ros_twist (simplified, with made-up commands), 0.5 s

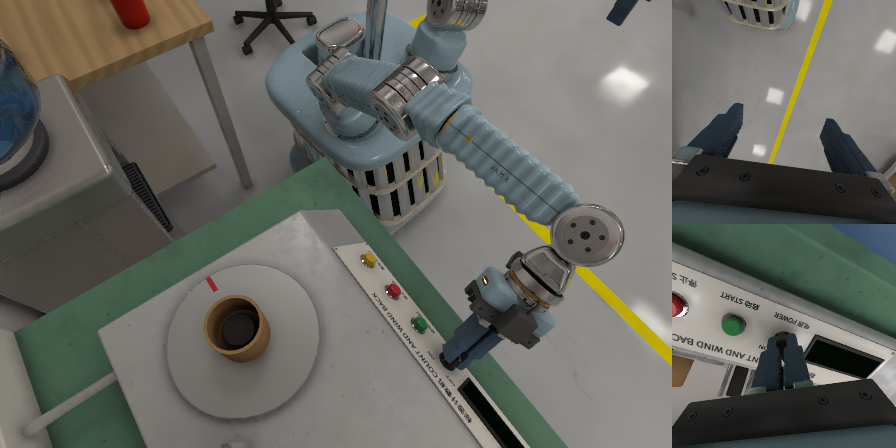R 632 -492 810, -1 -74 -68, 87 33 -36, 9. L 425 203 892, 0 0 -100, 0 100 0, 94. Camera 593 -679 1390, -34 30 -89, 66 75 0

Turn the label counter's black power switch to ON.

right_twist: {linear: {x: 0.000, y: 0.000, z: -0.001}, angular: {x: -0.01, y: -1.28, z: -1.19}}
right_gripper: {position: 0.006}
left_twist: {linear: {x: 0.000, y: 0.000, z: 0.000}, angular: {x: 0.00, y: 0.00, z: 0.00}}
left_gripper: {position: 0.094}
